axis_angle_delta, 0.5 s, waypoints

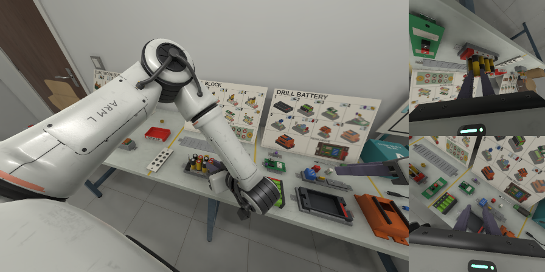R 557 -226 182, 45 36 -82, 63 -77 0, 36. L 457 165 92, 52 64 -57, -78 63 0, 20. Base. Head 27 40. Camera 146 39 516, 68 35 -64, 46 -89 0

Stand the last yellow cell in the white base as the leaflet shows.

left position: 0.0 0.0 -1.8; rotation: 0.12 -0.39 0.91 0.1; gripper: 0.0
head: -0.1 0.0
